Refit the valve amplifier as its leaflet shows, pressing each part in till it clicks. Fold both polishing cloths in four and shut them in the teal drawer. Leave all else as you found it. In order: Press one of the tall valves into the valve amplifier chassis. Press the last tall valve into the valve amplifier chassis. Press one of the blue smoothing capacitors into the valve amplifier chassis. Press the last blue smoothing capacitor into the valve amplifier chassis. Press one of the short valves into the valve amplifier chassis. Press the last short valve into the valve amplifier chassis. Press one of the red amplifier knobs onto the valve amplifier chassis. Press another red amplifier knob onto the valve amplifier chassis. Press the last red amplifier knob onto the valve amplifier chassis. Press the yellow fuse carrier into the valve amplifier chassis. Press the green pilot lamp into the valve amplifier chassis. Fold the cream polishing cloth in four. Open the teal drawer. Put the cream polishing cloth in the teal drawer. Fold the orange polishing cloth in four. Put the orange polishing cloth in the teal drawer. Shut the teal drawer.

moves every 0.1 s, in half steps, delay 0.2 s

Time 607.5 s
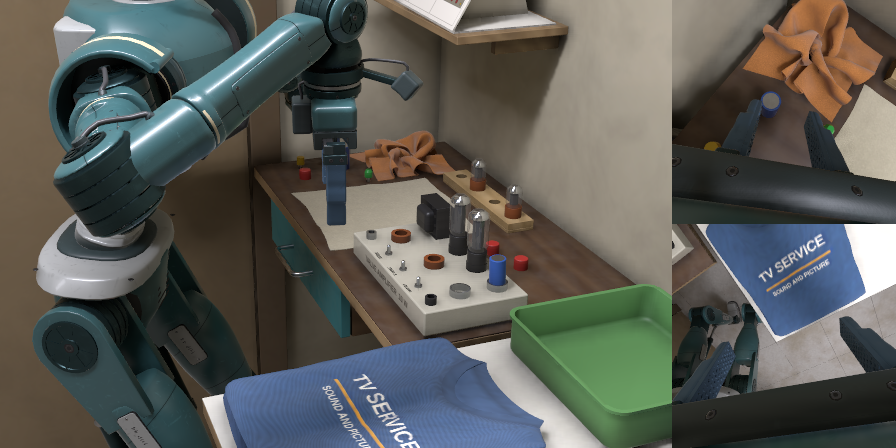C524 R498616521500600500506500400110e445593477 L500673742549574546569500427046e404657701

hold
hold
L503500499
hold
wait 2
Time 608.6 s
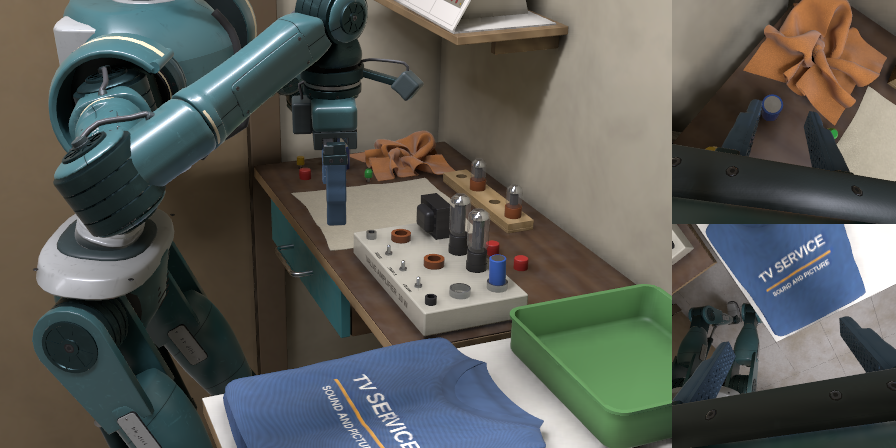C524 R498616521500600500506500400110e445593477 L500675743549574546569500427046e404657702

L506538521
L505534512e501502498
L503528505
L501516503
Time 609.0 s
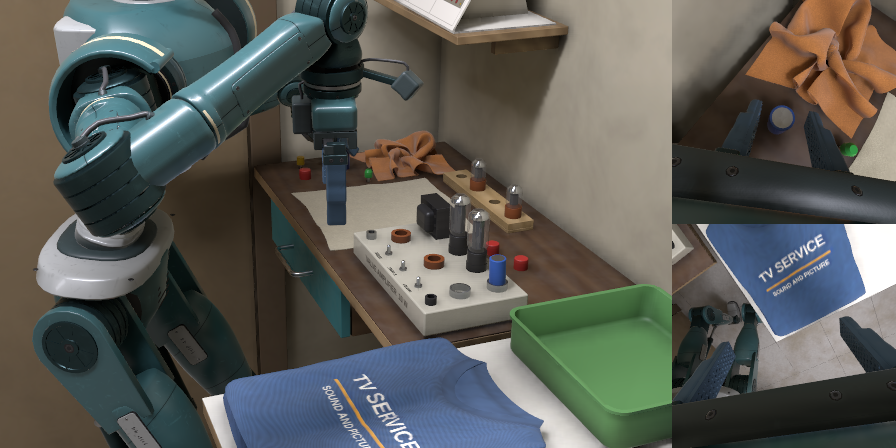C524 R498616521500600500506500400110e445593477 L502683749549574546569500427046e406658702

L500504500
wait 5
L499500502
hold
hold
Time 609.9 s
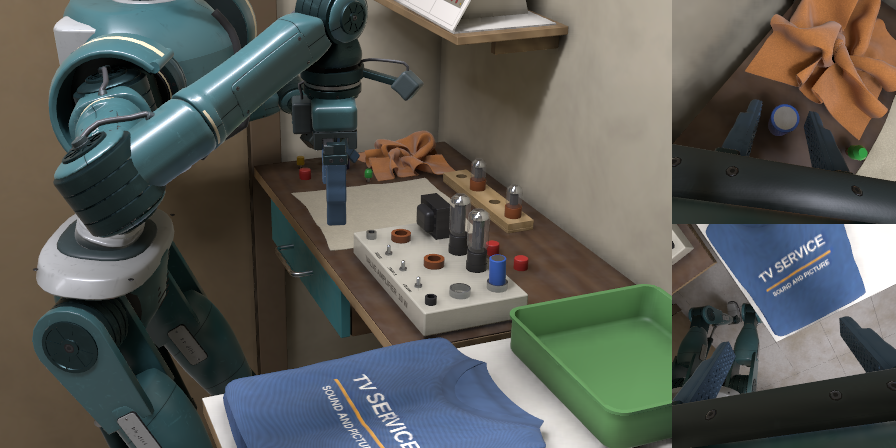C524 R498616521500600500506500400110e445593477 L502686749549574546569500427046e406658701

hold
L500500500500500500460
L500500500500500500460
L500500500500500500460
L500500500500500500463
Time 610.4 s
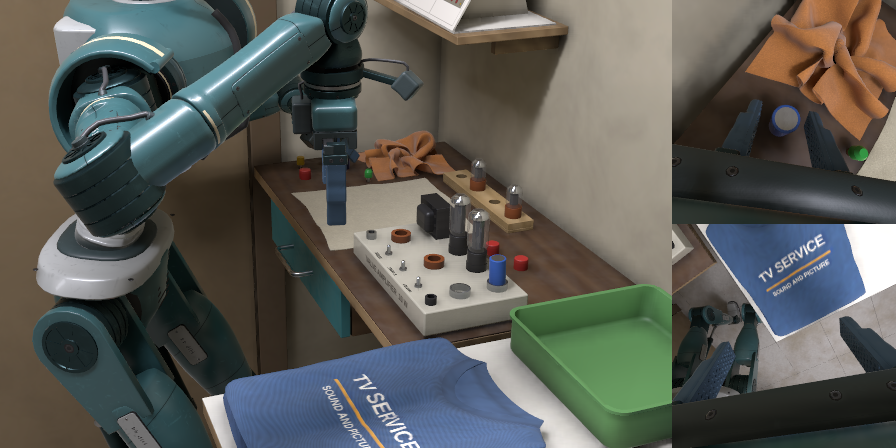C524 R498616521500600500506500400110e445593477 L502686750549574546569500427041e406658701

hold
hold
hold
hold
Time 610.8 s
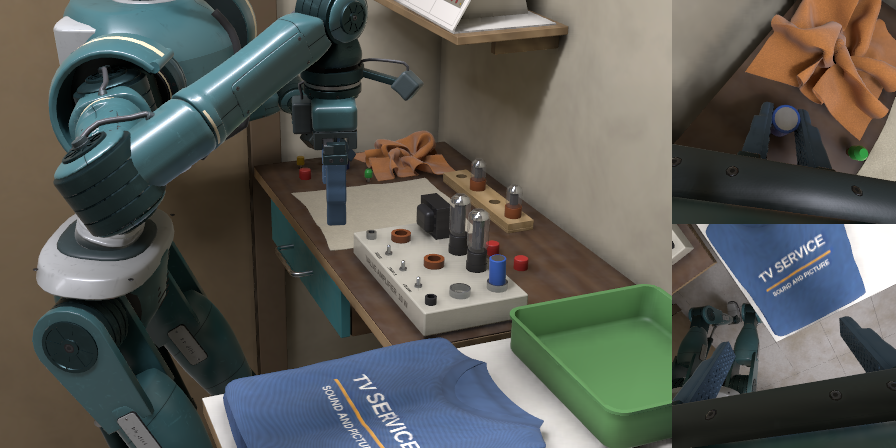C524 R498616521500600500506500400110e445593477 L502686750549574546569500427023e406658701

L499480497
L498458493
L503438484
L511434472500504500500
L527444454500510500500
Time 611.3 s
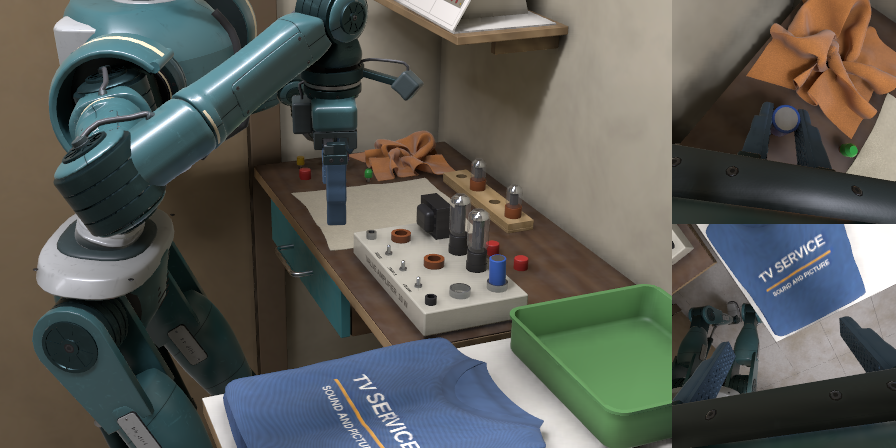C524 R498616521500600500506500400110e445593477 L502680748549574546569500427023e405657702

L542466433500518500500
L551480422500522500500
L555484418500522500500e538504526
L556486415500522500500
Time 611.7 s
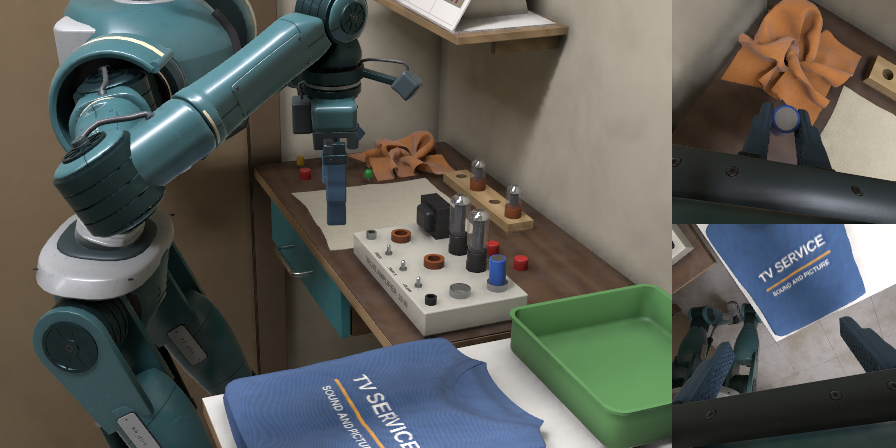C524 R498616521500600500506500400110e445593477 L508670737553574541562500421023e409657707

L554486414500524500500
L551484415501522498500
L549482415501522498500
L548482412501522498500
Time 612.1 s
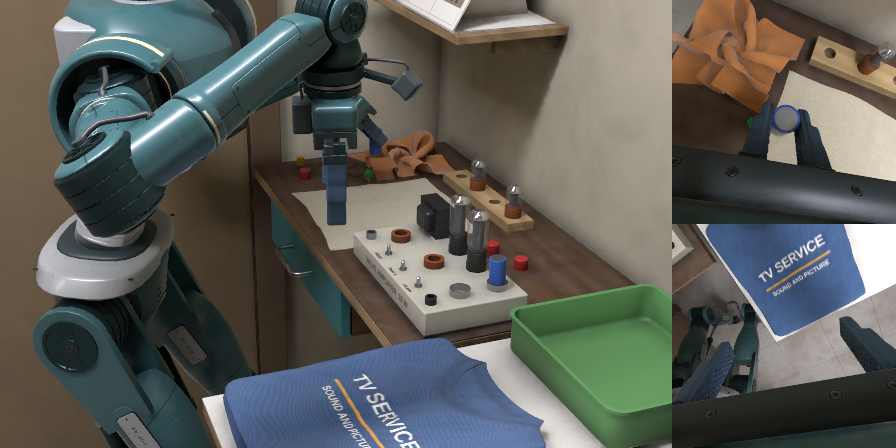C524 R498616521500600500506500400110e445593477 L520667720559574533548500412023e419658712

L546484412501522498500
L547482410501520498500
L544482411501520498500
L537482409501520496500
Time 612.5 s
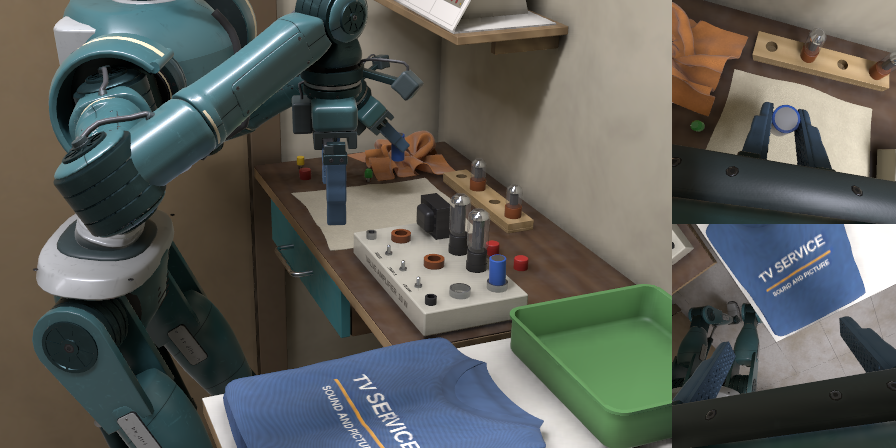C524 R498616521500600500506500400110e445593477 L529664703563573525536500407023e433660714

L525484407499520496500
L509484402499520497500e555512477
L497486403499518497500e550512474
L493486401501516498500e549516463
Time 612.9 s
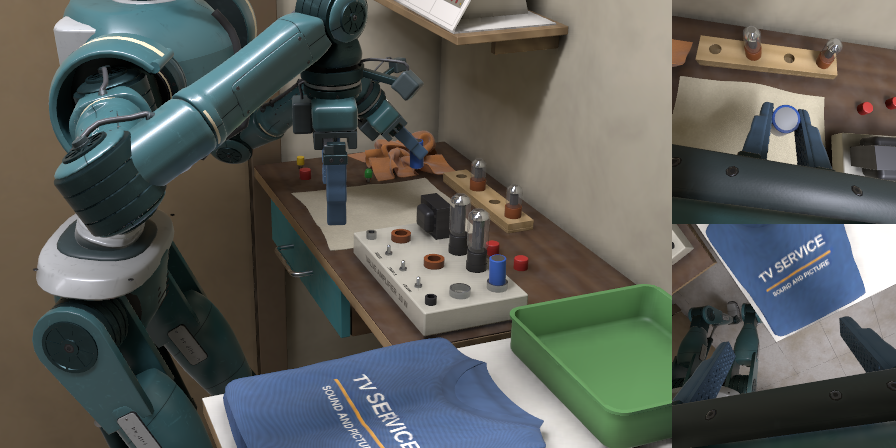C524 R498616521500600500506500400110e445593477 L536660682568571515521500402023e448663712

L493486400501516498500e551518451
L493486400501516498500e552518447
L491488401499516497500
L492494403498514499500
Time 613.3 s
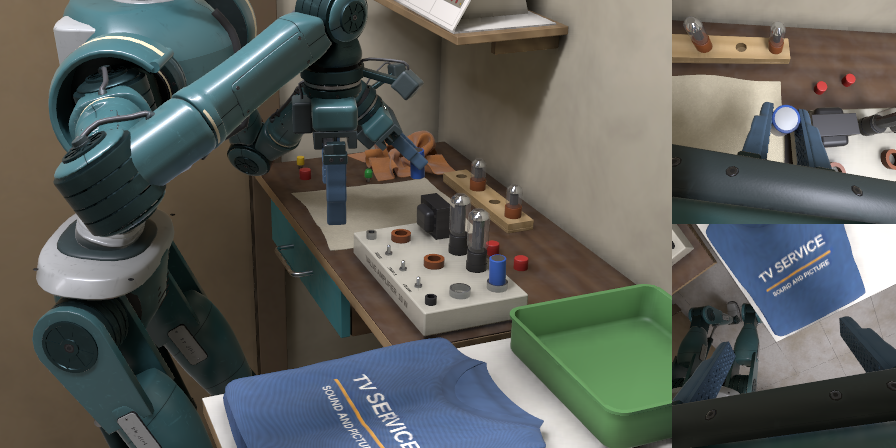C524 R498616521500600500506500400110e445593477 L535657660571570507509500400023e459666704

L497502403
L503508403499504502500
L505512403501502503500
L504514405
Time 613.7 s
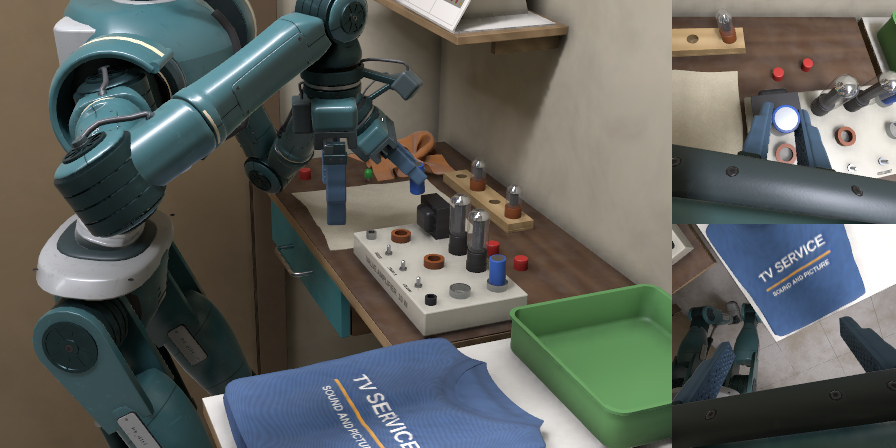C524 R498616521500600500506500400110e445593477 L534656643571570501502500400023e469669690

L507514404499500504500
L514512406499498504500e528492423
L520512408499498504500e529486425
L526510408499496502500
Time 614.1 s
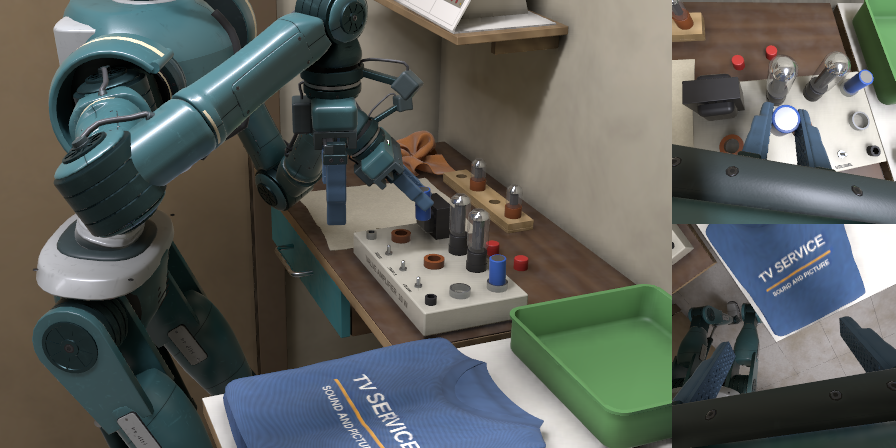C524 R498616521500600500506500400110e445593477 L535659620569572501502500400023e475670673

L530510409499496504500
L532512409499496504500
L530516415499496502500
L527520433
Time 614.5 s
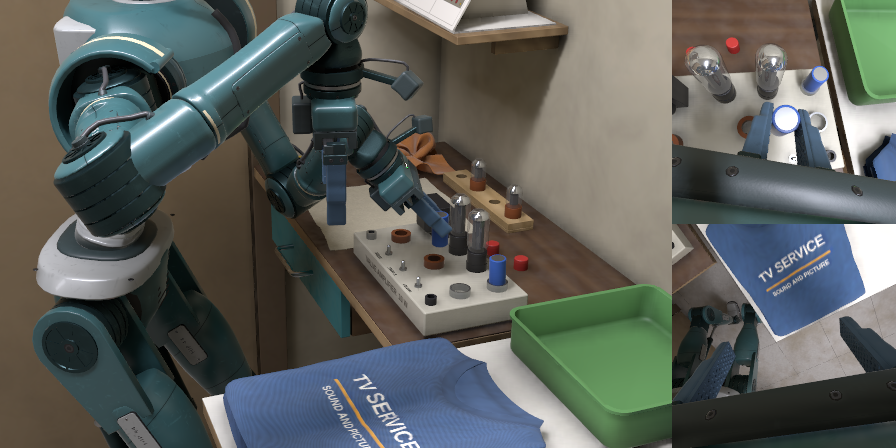C524 R498616521500600500506500400110e445593477 L540661602568573503504500400023e480667656

L520520454
L513514479
hold
hold
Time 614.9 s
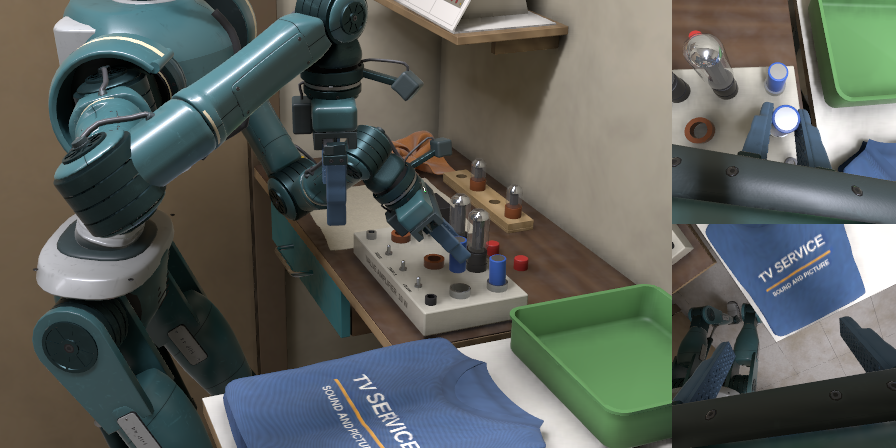C524 R498616521500600500506500400110e445593477 L546665587567574505506501400023e482663645

hold
L500500500
hold
L500506500
L500512500
L502518501
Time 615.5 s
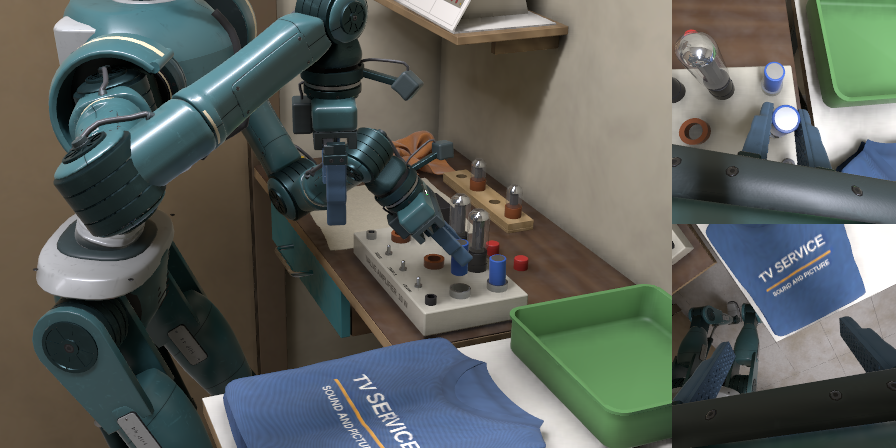C524 R498616521500600500506500400110e445593477 L546666587567574504506500400023e482663644

L502520501
L499520502
L499514502
hold
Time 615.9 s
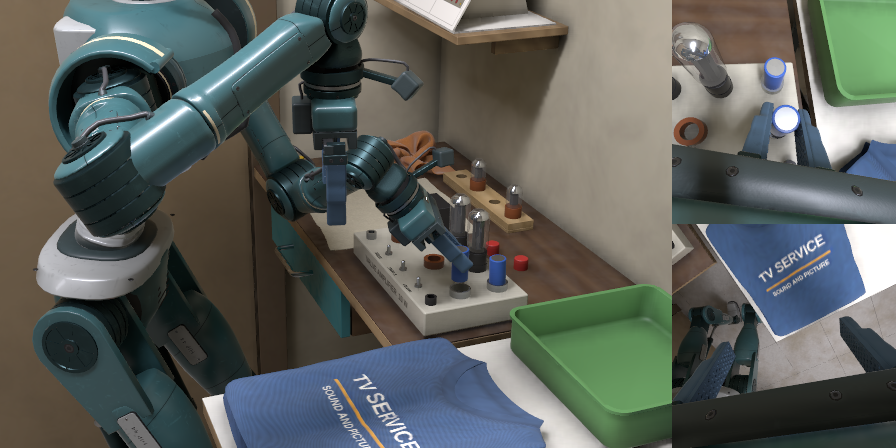C524 R498616521500600500506500400110e445593477 L546668587567574504506500400023e481663645

L500502500
hold
hold
L500502500
L500506500
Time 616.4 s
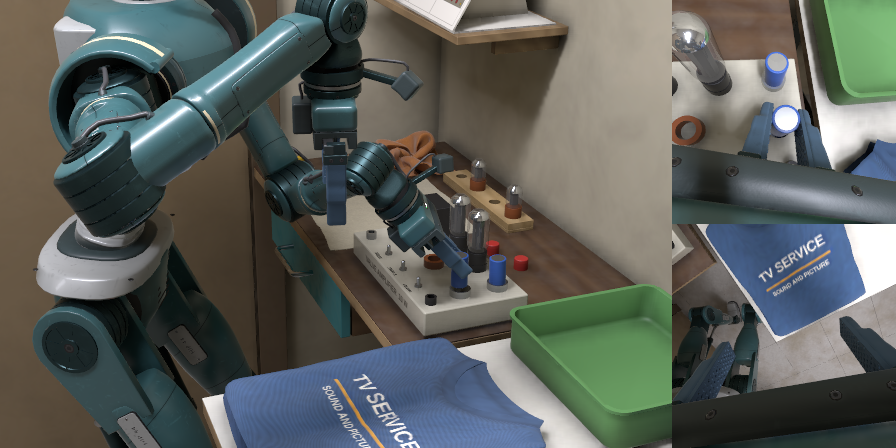C524 R498616521500600500506500400110e445593477 L546671587567574504506500400023e481664646

L500510500
L500512500e504500508
L502510501e504500508
L500510500
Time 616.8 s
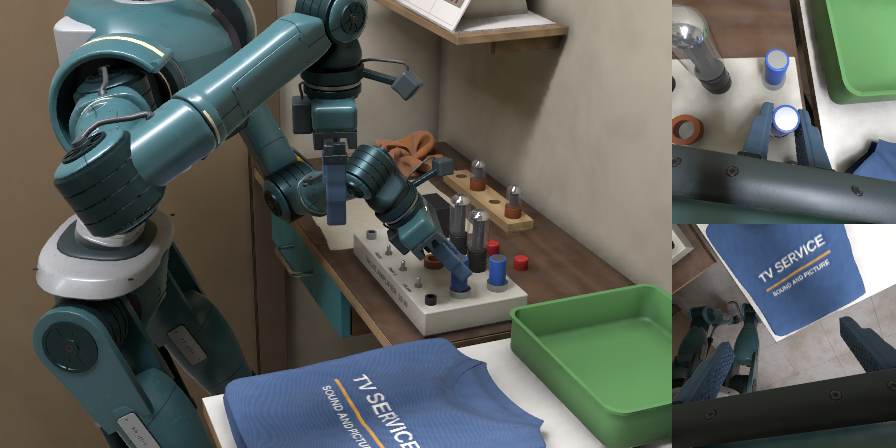C524 R498616521500600500506500400110e445593477 L546672587567574504506500400023e480664646

L498508499
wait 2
L498508499
L498512499
L498516499
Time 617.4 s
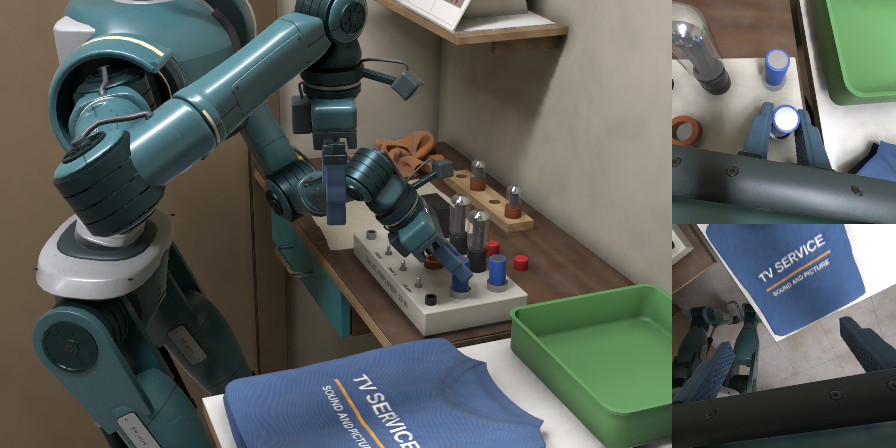C524 R498616521500600500506500400110e445593477 L546673587568573504506500400023e481664647

L498518499
L498520499
L498524499
L498526499
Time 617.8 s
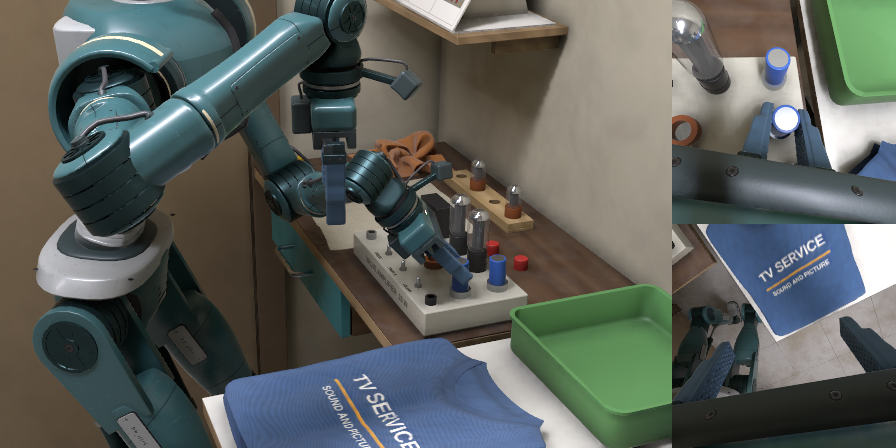C524 R498616521500600500506500400110e445593477 L546674587568573504506500400023e480665647

L498526499
L498526499
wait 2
L498526499500500508500
L498528499
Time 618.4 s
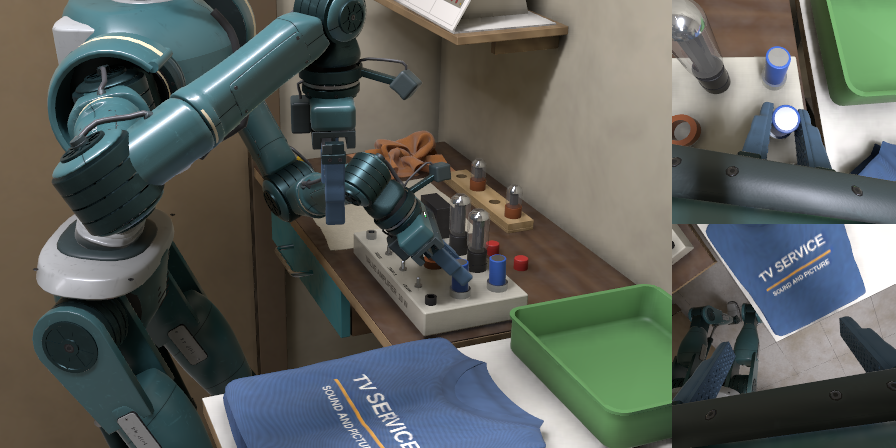C524 R498616521501600500506500400110e445593477 L546674587569572504506500400023e480665647

L498530499499500510500
hold
L496532499501502511500
hold
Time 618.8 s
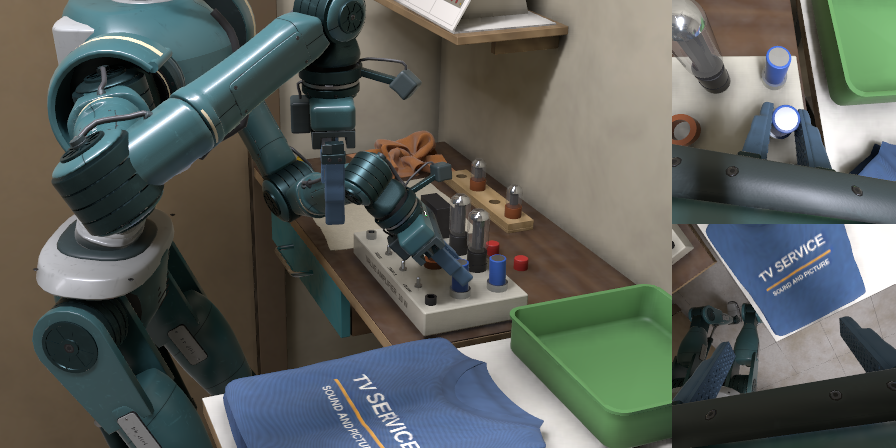C524 R498616521501600500506500400110e445593477 L546674587568573504507499400023e480665647

hold
L496518499
L496510499501500504500
L498502499501500503500
L498496499502500501500
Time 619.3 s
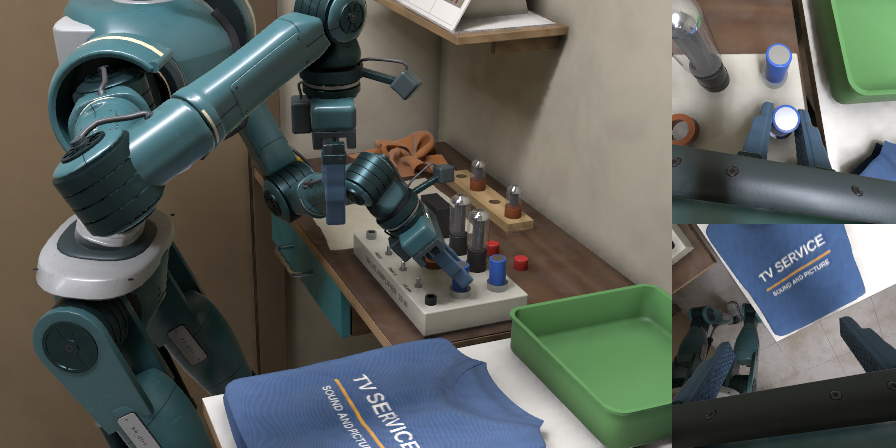C524 R498616521500600500506500400110e445593477 L547675587567574504506499400023e480665647

L498494499
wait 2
L498496499500500500515
L498498499
hold
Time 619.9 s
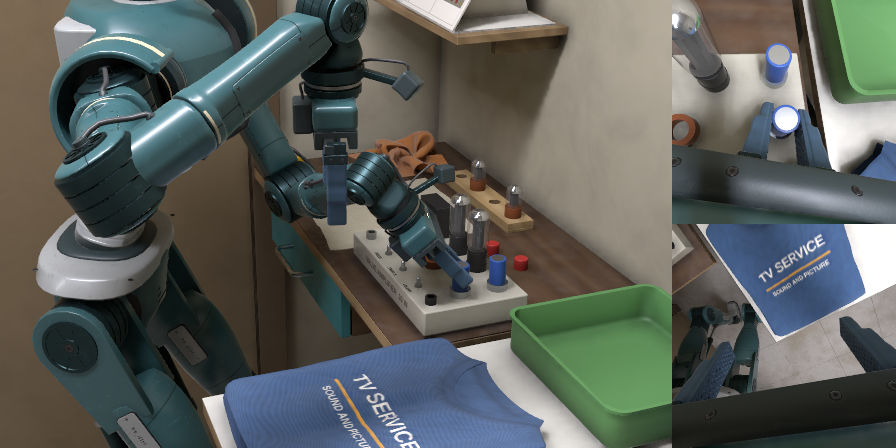C524 R498616521500600500506500400110e445593477 L547675587567574504506500400023e480665647

hold
hold
hold
hold
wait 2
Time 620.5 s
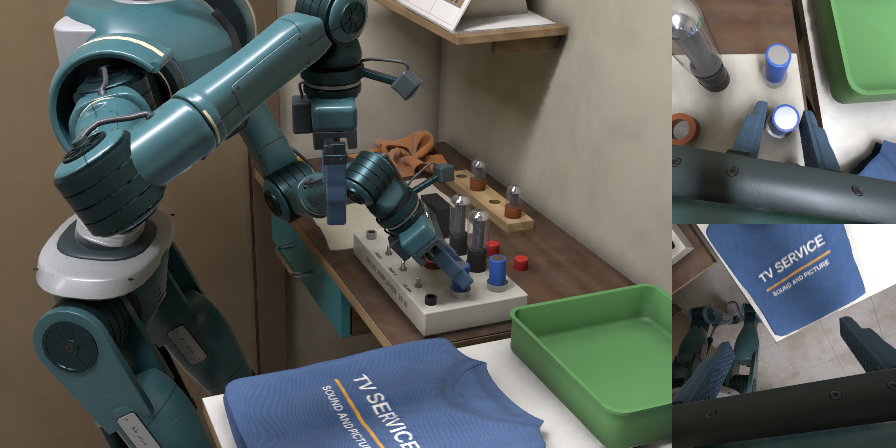C524 R498616521500600500506500400110e445593477 L546675587567574504506500400035e480665647

hold
L487486500
L475470501
L466456508
L465448525501500498500
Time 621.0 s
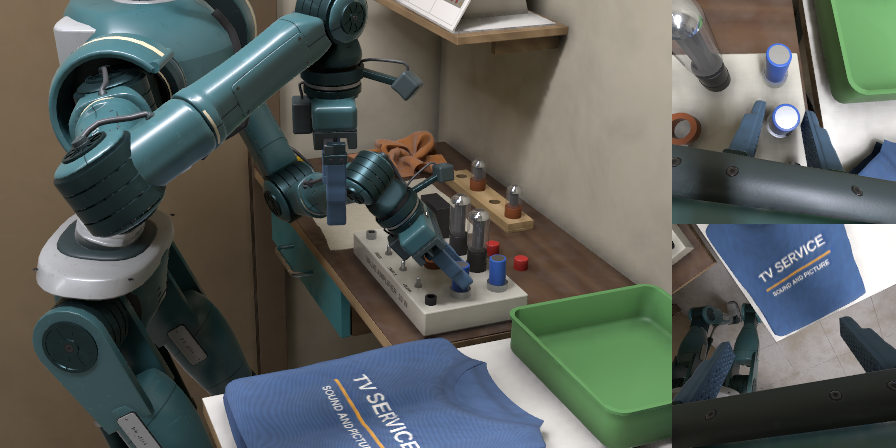C524 R498616521500600500506500400110e445593477 L546674587567574504507500400038e480665647

L476450549501500496500
L489460570501500496500e508508549
L495468584
L496474589501500498505
